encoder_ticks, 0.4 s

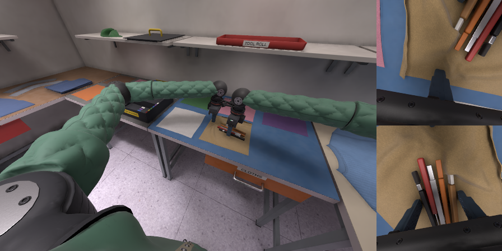R joints 90 26 -97 104 88 -83 0, 727 25 775, 0 0 -100, 97 -22 0, 74. L joints 82 41 -87 103 83 -89 -31, 777 145 773, 0 0 -100, -100 5 0, 0. Torso joints 504. Base. Camera 141 36 1272, 69 31 -66, 41 -91 0
3076,2349,941,3227,3050,1105,2050,74,2985,2512,1059,3220,2995,1033,1699,0,504,0,0,2048

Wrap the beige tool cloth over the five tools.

3076,2348,941,3226,3050,1104,2050,66,2984,2512,1059,3220,2996,1034,1699,0,504,0,0,2048
